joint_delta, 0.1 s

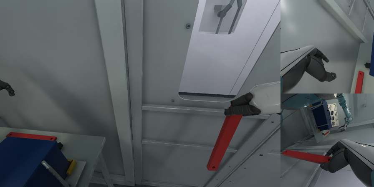R joints 85 80 -36 135 111 -70 -41, 406 -232 1069, 54 0 -84, 0 100 0, 11, tips 16 30 124, 16 67 125, 6 45 62. L joints 90 88 -61 91 111 -63 -41, 525 480 1017, 26 2 -97, -75 64 -19, 29, tips 16 -16 125, 15 -77 125, 6 -43 74. Torso joints 206. Base. Head 0 36. Camera 200 0 1274, 81 0 -59, 0 -100 0

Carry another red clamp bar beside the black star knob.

R502498500500500498502489t501519494i502481493 L491498495490486514498500t500500500i500500500m500500501
